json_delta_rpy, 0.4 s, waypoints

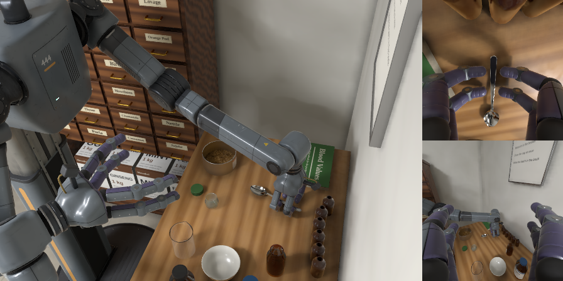R 510 -285 511, 50 86 -7, 87 -50 5, 151, tips 22 -87 176, 22 87 176, -22 87 176, -22 -87 176. L 765 96 4, 0 1 -100, -25 -97 -1, 23, tips 22 22 156, 22 -21 156, -22 -21 156, -22 21 156. Camera 848 -765 1094, -27 68 -68, 95 31 -6

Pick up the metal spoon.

{"right": {"position": {"x": -0.1, "y": 0.3, "z": 0.1}}, "left": {"position": {"x": 0.5, "y": 0.0, "z": -9.0}, "rotation": {"roll": -0.1, "pitch": -0.2, "yaw": 0.0}, "thumb": {"thumb_x": 0.0, "thumb_y": -0.5, "thumb_z": -0.3}, "index": {"index_x": 0.0, "index_y": -1.0, "index_z": -0.3}, "middle": {"middle_x": 0.0, "middle_y": -1.0, "middle_z": -0.3}, "ring": {"ring_x": 0.0, "ring_y": 0.0, "ring_z": -0.3}}}
